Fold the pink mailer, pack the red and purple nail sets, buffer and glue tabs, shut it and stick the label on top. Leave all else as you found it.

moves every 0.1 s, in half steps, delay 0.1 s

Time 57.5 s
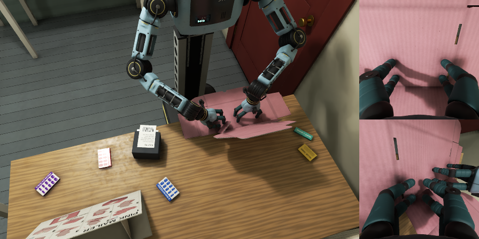C560 R549774409567572518570430518014t519485631i519515631m481514631r481485631e454722448 L584779420500600500597500525087t519550631i519447631m481450631r481551631e629709480

R451484509 L503514503
R441480509t500494500i500506500m500508500r500494500 Li500503501
R416474499502506498500t500487500i500513500m500517499r500487500 Li500503501
R392470492501514496500i500512500 Lm500499500r500498500
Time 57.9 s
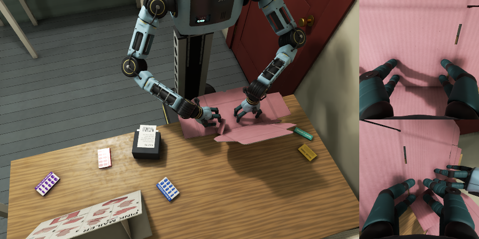C560 R541772410567572517570430518016t519484631i519516631m481517631r481484631e447721450 L584779420500600500597500525084t519550631i519450631m481450631r481551631e629709480

R401480522501524496500m500508500r500491500
R429492567502532498500m500501500
R462504613502538498500 Lt500499500
R489510640501542496500 Li500502501
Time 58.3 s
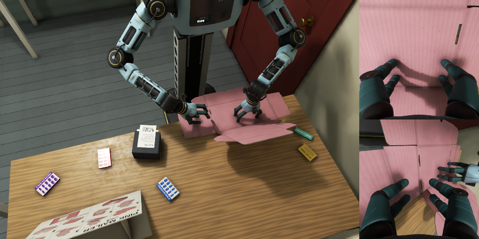C560 R525768413570571508570429509039t519472631i519528631m481530631r481473631e430715458 L584779420500600500597500525084t519550631i519450631m481450631r481551631e629709480

R522508651501542494500m500499500 Lr500498500
R551502653502540491500
R570496648500540492500
R575496641500540492500
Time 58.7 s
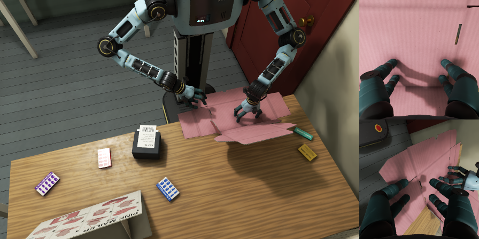C560 R526770437572569491569428492040t519472631i519528631m481529631r481472631e420711473 L584779420500600500597500525084t519550631i519450631m481450631r481551631e629709480

R571510632499536496500
R563530617500528498500 Lt500500501
R549554581
R536566541
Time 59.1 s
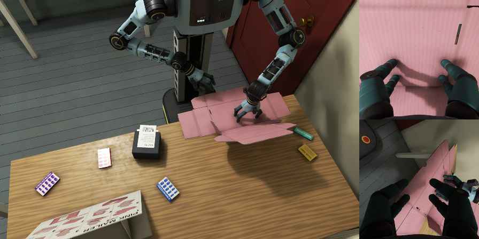C560 R538771460571567476563425478040t519472631i519528631m481528631r481472631e429723500 L584779420500600500597500525084t519550631i519450631m481449631r481550631e629709480

R538554494 Li500502500r500499500
R543528462 Lr500501500
R537500457 Lt499500500
R522478468 Li500501500
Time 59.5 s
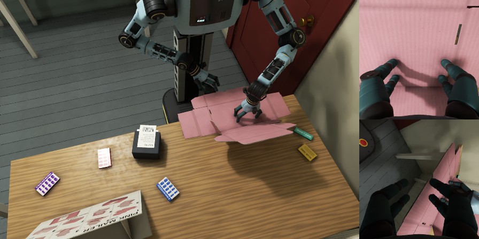C560 R545780463570566474562425476040t519472631i519528631m481528631r481472631e438728504 L584779420500600500597500525084t519550632i519450631m481449631r481549631e628709480

R512454479500500502500
R506436482501500504500 Lr500501500
R510426473502500508500e519514485
R514426462503500512500r500504500 Lt500500499m500500501
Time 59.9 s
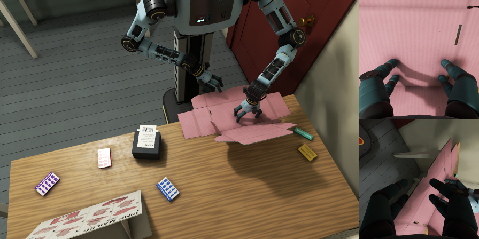C560 R548774458569567474563426476040t519472631i519528631m481528631r481468631e440730501 L584779420500600500597500526084t518550631i519450631m481449631r481550631e628709480

R519434449504500516500r500507499 Li500501501r500501500
R523444437506500519500r500509499
R524460427507498521500r500510499 Lm500501500r500502500
R527474420507498521500r500511499 Lt500500501
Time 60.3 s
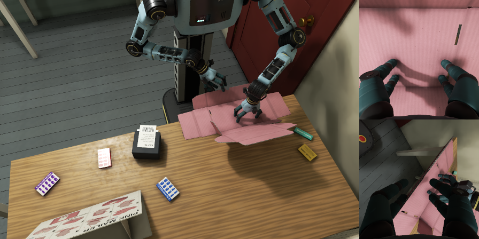C560 R550763451563573476568432473040t519472631i519528631m481528631r481466632e447735495 L584779420500600499597500526085t518550630i519449631m481449631r481550631e629710480

R527494418506498519500r500511499
R527510418506500519500r500511498 Lm500501500
R526528422506500517500
R523538431504500516500r500510498 Lt501500500
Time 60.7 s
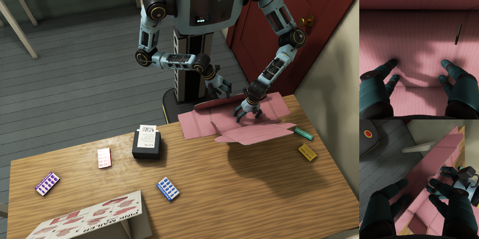C560 R554762438554581480576442471040t519472631i519528631m481528631r481470631e460738483 L584779420500600500597500526085t518551631i519450631m481449631r481551631e629709480

R514532454
R507518476
Rr500503500
Rr500501501 Lt500500501
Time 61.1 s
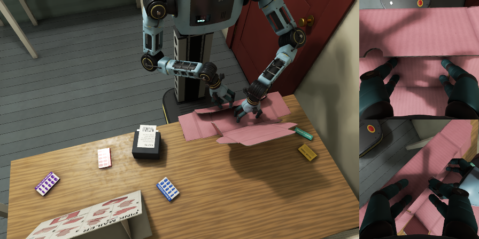C560 R557766430548586482580448469040t519472631i519528631m481528631r481478629e466738476 L584779420500600500597500526085t519551631i519449631m481449631r481552631e629709480

Rr500499502
Rr500498502
R503506495r500497502 Li500501500r500499500
Rr500496502
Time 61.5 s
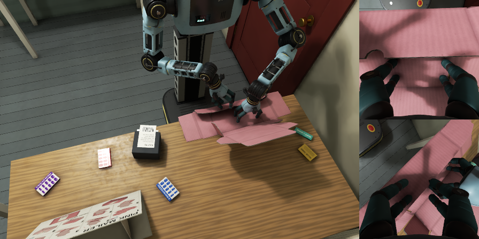C560 R557766430548586481580448469040t519472631i519528631m481528631r481478630e466738476 L584779420500600500597500526085t518551631i519450631m481450631r481552631e628709480

Rr500495503
Rr500494503 Lr500499500
Rr500493503 Lt501499500
Rr500492503
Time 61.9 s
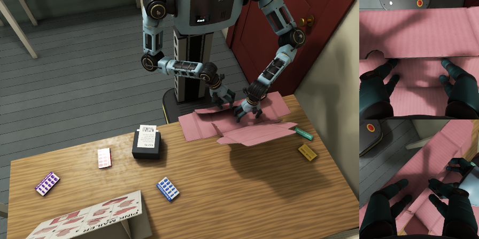C560 R557766430548586481580448469040t519472631i519528631m481528631r481477630e466738476 L584779420500600500597500526085t519551631i519449631m481450631r481551631e628709480

Rr500491503
Rr500490502
R496498509499496496500r500489502
R487478534498492490500
R477468561496490482500t500512500i500488500m500488500r500502501
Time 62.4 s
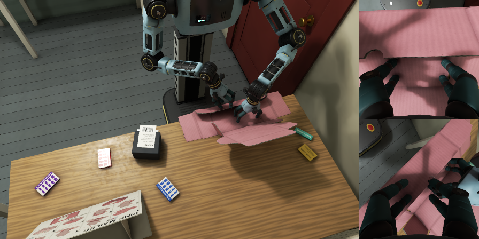C560 R556765431550585481580447471040t519472631i519528631m481528631r481472632e464738477 L584779420500600500597500525085t519551631i519449631m481449631r481551631e629709480

R469470583493490479500r500512500
R467490591493490477500t500511500i500488500m500488500r500514499 Lt500499501
R468512595495484479500t500508497i500487496m500487496r500517495
R447528582496476482500t500519491i500471486m500472486r500530485 Li500501501r500499501
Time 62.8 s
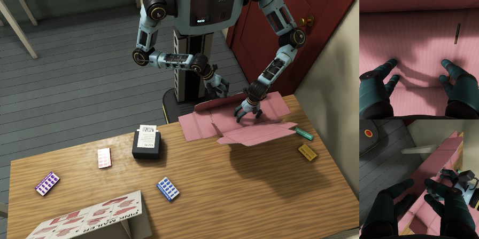C560 R552762443560578481575438477017t519484631i519517631m481517631r481481632e455737484 L584779420500600500597500525085t519551631i519449631m481449631r481551631e629709480

R413534559500470490500t500525487i500464478m500465478r500536478
R382534533501468496500t500495503i500505503m500505503r500495503e358408489 Lt500498500r500499500
R370534515502468500500i500512505m500510504r500489505e363390467
R381530498500470500500i500512505r500489505
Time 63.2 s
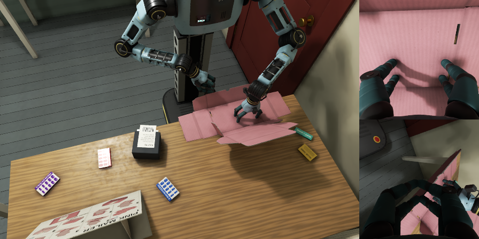C560 R537767453567574491573433490000t519491629i519505627m481508628r481494627e434727489 L584779420500600500597500525085t519551631i519449631m481449631r481551631e628709480

R401524479500474500500m500506502
R418520463500478500500
R428518455500478500500i500501500m500500501
R449518448500482500500
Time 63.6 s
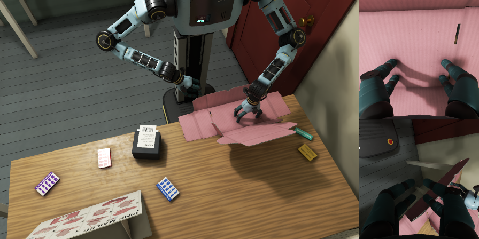C560 R520771450567574501574433501015t519484631i519515631m481516631r481485631e417710480 L584779420500600500597500525085t519551631i519449631m481449631r481551631e629709480

R480518441
R508518435t500501500
R523514431500498502500 Lt500498501i500502500
R531510429500496502500 Lr500499501
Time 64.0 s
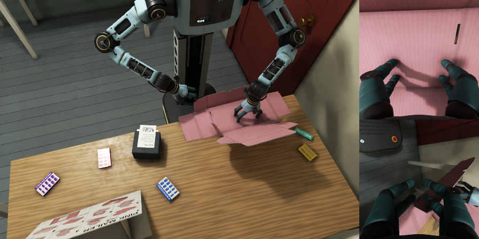C560 R516774440567574506573432506014t519485631i519515631m481515631r481485631e417707474 L584779420500600500597500525085t519551631i519449631m481449631r481551631e629709480

R536504430500492500500
R541500435500488500500
R550498441500482500500
R558496450498480500500
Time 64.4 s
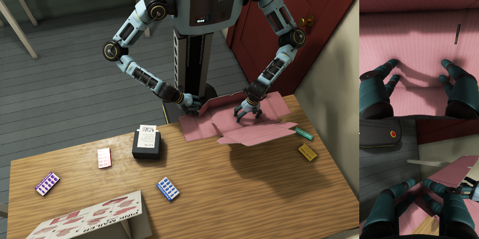C560 R522775428567574510573432510014t519485631i519515631m481514631r481485631e425716469 L584779420500600500597500525085t519551631i519450631m481450631r481551631e629709480

R567494460498478500500m500501500 Lr500498500
R571492472498480502500
R574496483498486502500m500502500
R572498502500492500500 Lt500497501
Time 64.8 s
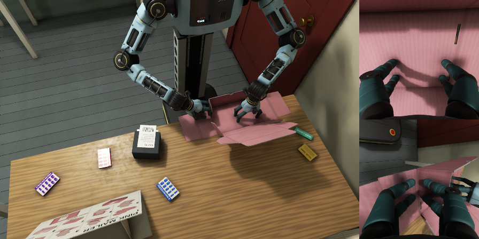C560 R533774421565574518571433519013t519485631i519514630m481514631r481485631e438722460 L584779420500600500597500525085t519551631i519450631m481450631r481551631e629709480

R567500524m500501500
R553500533i500503501
Ri500504502 Li500501501m500499500
R505498505 Lt500497500r500498500
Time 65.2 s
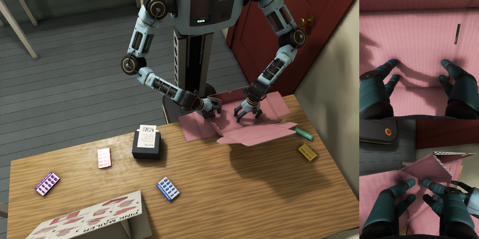C560 R544774425565574520571432521012t519485631i519513630m481515631r481485631e446726457 L584779420500600500597500525085t519551631i519449631m481450631r481550631e629709480

R482492484i500504502
R469488470i500503501 Lt500497500r500499500
R461484462
R466486469 Lm500501500r500500501
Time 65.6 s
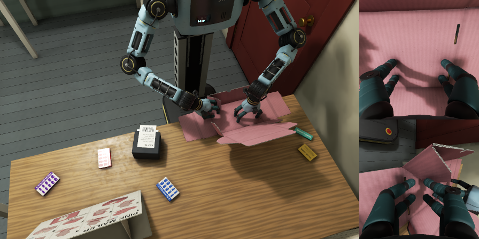C560 R541773422565574519571432521015t519485631i519517632m481515631r481485631e445725457 L584779420500600500597500526085t519550631i519449631m481449631r481550631e629709480

R479492480
Ri500499499 Li500502501
R498500498 Li500502500
R500500500i500498499 Lr500501500
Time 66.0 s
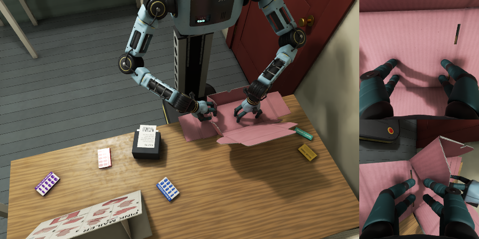C560 R537772418565574519571432521015t519485631i519516632m481515631r481485631e443723456 L584779420500600500597500525085t519550631i519449631m481449631r481550631e629709480

Ri500499500
hold
Lt500498501i500502501
R502500502
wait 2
R458486485500500498500t500494500i500507500m500505500r500495500
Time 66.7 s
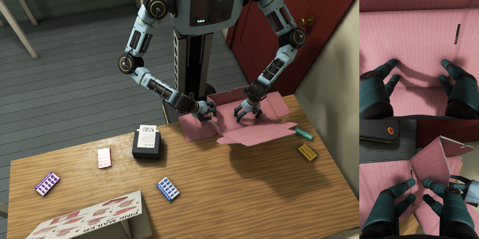C560 R537772418565574519571432521013t519485631i519515631m481515631r481485631e443723456 L584779420500600500597500525085t519550631i519450631m481450631r481551631e629709480

R413476470501500496500t500490500i500513500m500510500r500490500
R376474477503500493500i500511500m500509500 Lm500499500
R367484499504500491500t500494500i500506500
R363494527504500489500
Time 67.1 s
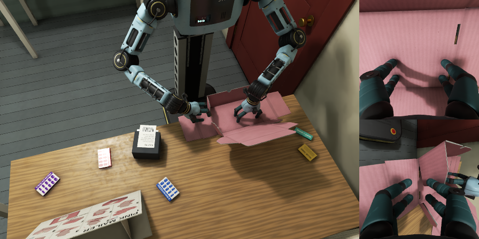C560 R526769415566572520569431520030t519477631i519524631m481522631r481478631e436719458 L584779420500600500597500525085t519550631i519449631m481450631r481551631e629709480

R365506545502500489500
R368524544502498491500 Lt500498500
R383544535
R420568520
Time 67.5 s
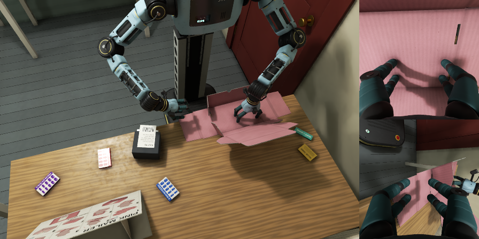C560 R502769421571568520565426519035t519475631i519525631m481525631r481475631e420709468 L584779420500600500597500525085t519550631i519450631m481449631r481551631e629709480

R464580512
R513562513502500500500 Lr500499500
R547530518 Lm500501500
R568502521
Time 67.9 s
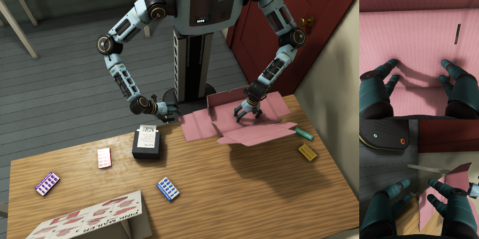C560 R493781424572566522563425519035t519475631i519525631m481525631r481475631e420711472 L584779420500600500597500525085t519551631i519450631m481449631r481551631e629709480

R570484521
R553460517
R532438507
R523418493 Lt500498501
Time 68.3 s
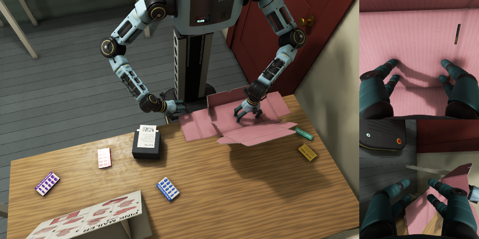C560 R504779427572566522564425519035t519475631i519525631m481525631r481475631e422713471 L584779420500600500597500525085t519550631i519450631m481449631r481551631e629709480

R529408481
R541406481500500500500 Lr500499501
R552408486
R563412498498500502500r500503500 Lm500500501
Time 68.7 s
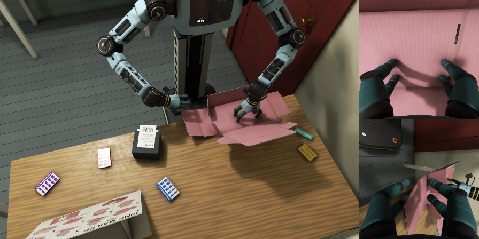C560 R509765425571567521564426519035t519475631i519525631m481525631r481473631e420709468 L584779420500600500597500526085t519551631i519450631m481450631r481551631e629709480

R571418506
R581428513
R588438517r500504500 Li500501500
R596452524r500504499
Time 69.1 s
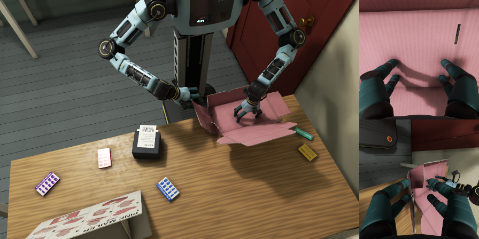C560 R520751425570568521565427519035t519475631i519525631m481525631r481473632e424710463 L584779420500600500597500526085t519551631i519450631m481450631r481551631e629709480

R600468527501500496500 Lm500500499
R603482528r500504499
R603496530501500494500
R599520529500500492500 Lt500498500m500499500
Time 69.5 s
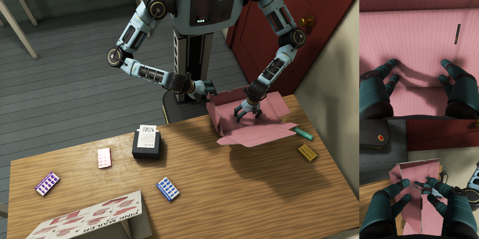C560 R536744429571567521565426519035t519475631i519525631m481525631r481475631e433717457 L584779420500600500597500525085t519551631i519450631m481450631r481551631e629709480

R588538527502500491500 Li500501501
R560536519 Lm500500501r500499500
R527516510t500494500i500505500m500506500r500496500
R486484493499500504500t500490500i500510500m500510500r500489500
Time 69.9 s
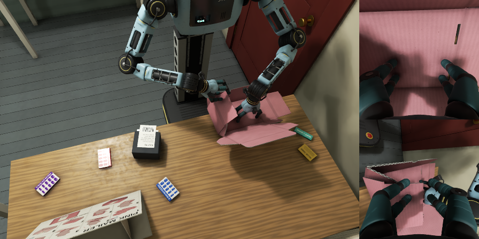C560 R551748433573564522562423518035t519475631i519525631m481525631r481476631e444724456 L584779420500600500597500525085t519550631i519449631m481449631r481550631e629709480

R451458474496500511500t500495500i500505500m500505500r500491500
R425452459495500515500t500489500i500512500m500512500r500480500 Lm500501500
R413460450494500518500m500509500r500482500
R409476441493500522500t499492499r500483499
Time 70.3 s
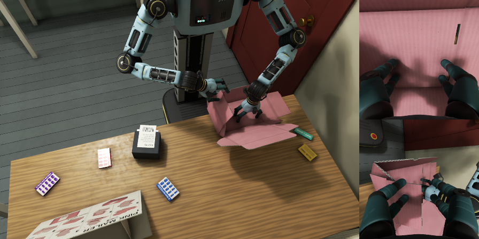C560 R545744430570568521565427519051t519466632i519533631m481532631r481467631e441720454 L584779420500600499597500526085t519550631i519449631m481449631r481550631e629709480

R412486436492498526500t499494499i500505500m500506500r500493500 Lt500499501
R425466439492498528500t500494500i500505500m500505500r500499501
R449444446493500530500t500494500i500507500m500507500r500499501 L503510505
R492458457489500541500t500493500i500509500m500509500r500496501 L503490505m500501500r500499500
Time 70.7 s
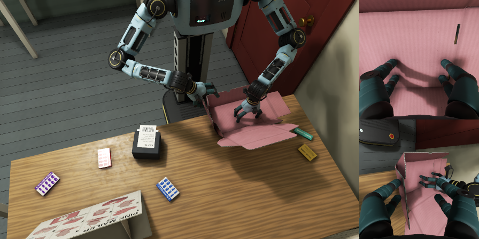C560 R530740420560578518574437522069t518456631i519541631m481541631r481453631e435713451 L584779420500600500597500526085t519550631i519449631m481449631r481550631e629709480

R536492469486500554500t500495500 L508470508498502502500r500499500
R574526483481500562500 L533462521496500509500t501500500r500501500
R598544498479500560500 L562468539494498518500t500496499i500505500m500506500r500494500
R613554509480500558500 L584478553493496524500t500490499i500510499m500512500r500488500
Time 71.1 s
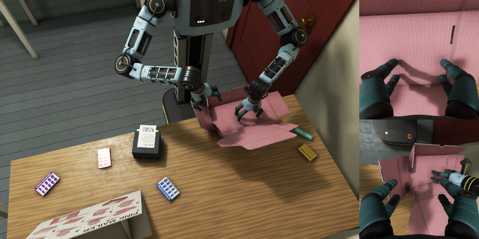C560 R533738413537592513588461526084t518449631i519549631m481549631r481450631e447709439 L585775421499600499597502525083t519549632i519450632m481450631r481550631e632708482

R618562514481500553500i500501500 L591482559494496526500t500490499i500510499m500512500
R605578513485500540500 L593484557494496528500t500488500i500511500m500512500r500489500
R587596511487500525500 L591486557494498528500t500488500i500512500m500512500r500488500
R561614509492500512500 L586488563493496530500t500488500i500512500m500512500r500488500
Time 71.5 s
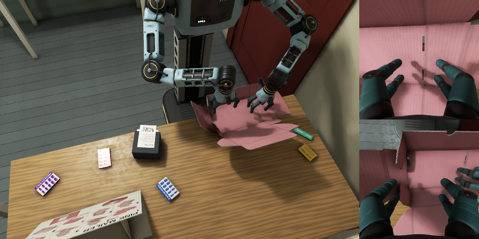C560 R551749414506600504596493529085t518449631i519550631m481550631r481450632e475708432 L600772430484599495595517527063t519539631i519460631m481461631r481539631e645703498

R541624507 L577488571489494535500t500488500i500512500m500512500r500488500
R524620507 L574492575488492540500t500488500i500512500m500512500r500488500
R513606505 L571492578486492540500t500488500i500512500m500512500r500487500
R505582503 L568496581486490540500t500495500i500512500m500511500r500489500
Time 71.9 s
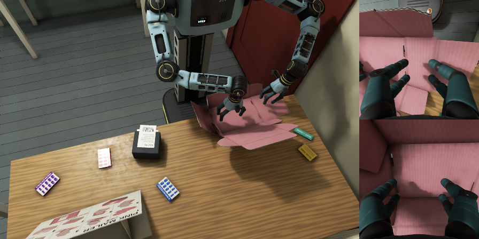C560 R560769415499600501596500529085t518449631i519550631m481550631r481450632e487712436 L613770441465593489588537528034t519524631i519473631m481474631r481526631e653694517

R498556500 L558496583486490538500t500495500i500506500m500506500r500494500
R496532501 L532500589488488529500t500499500m500502500r500499500
L505504595490488521500t500493498i500508497m500509497r500491497
L486508600493488516500t500499500i500501500m500502500r500498500
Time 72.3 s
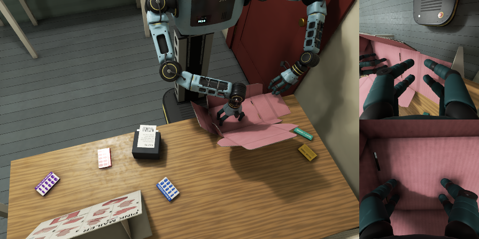C560 R562779416500600500596500529085t518449631i519550631m481550631r481449631e489715438 L623769455446582479576558529017t519517631i519483631m481484631r481516631e655681530

L475510598495488515500t500494498i500509497m500510497r500490497
Rm500501500 L462510578497488513500t500502501i500499501m500497501r500503501
L448510553498488509500m500497501r500503501
Ri500501500 L426510519499490506500
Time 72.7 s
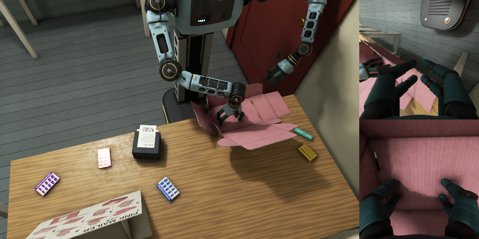C560 R562779416500600500596500529085t518449631i519550631m481550631r481449631e489715438 L619771471441576472569565532007t519512630i519489630m481490630r481510630e655670536

Rt501501500r500501500 L417510496499492504500
L436506488
L463502490500498500500i500499500
Rm500501500 L487500497
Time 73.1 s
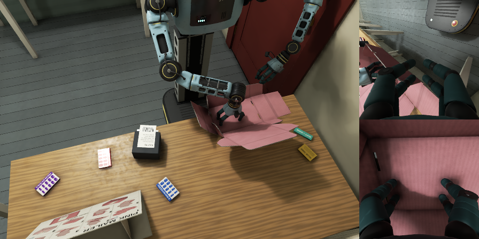C560 R562779416500600500596500529085t519449631i519551631m481550631r481449631e489715438 L607773473441574468565567535013t519515631i519486631m481485631r481515631e655672535

hold
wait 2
Rt500500501
L498498498
L497498497
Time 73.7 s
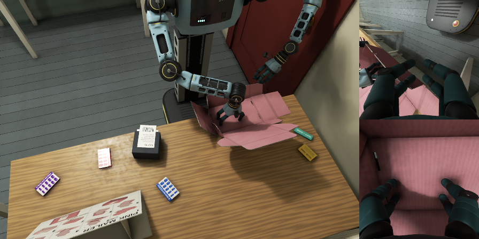C560 R562779415500600500596500529085t519449631i519551631m481551631r481449631e489715438 L606773472441574468565567536014t519515631i519485631m481485631r481515631e655673535

hold
hold
hold
L499506476
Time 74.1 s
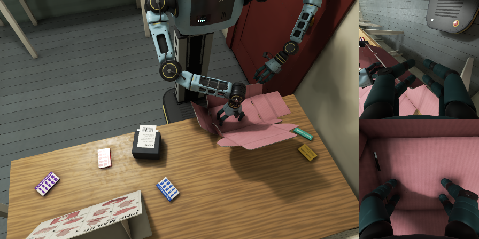C560 R562779416500600500596500529085t519449631i519551631m481550631r481450631e489715438 L606773472441574468565567536014t519515631i519485631m481485631r481515631e655673535

L499514451500498500500
L503516432
L504512427500502500500
L506506425500506498500
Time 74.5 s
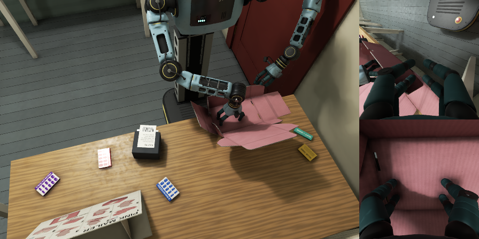C560 R562779416500600500596500529085t519449631i519551631m481550631r481450631e489715438 L606775464441574468565567536014t519515631i519485631m481485631r481515631e655679533

L503502423500510498500
L495498423500514498500e494552456
L485496425500518498500
Rr500500501 L472494429500522500500m500499500
